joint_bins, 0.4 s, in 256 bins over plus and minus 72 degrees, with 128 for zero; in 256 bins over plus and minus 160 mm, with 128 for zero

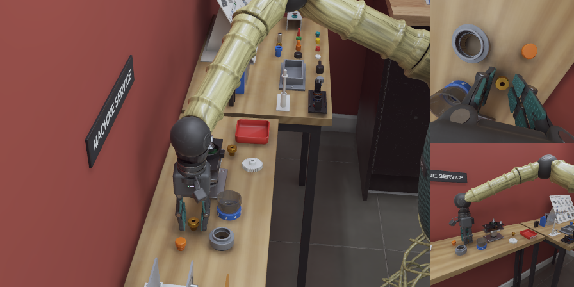R joints 117 7 58 89 -60 -66 -26, 740 142 32, 0 -1 -100, 100 6 0, 37. Torso joints 498. Camera 585 1256 1002, 8 -83 -56, -100 -9 -1

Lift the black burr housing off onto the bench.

131 128 129 128 130 126 128 156 128
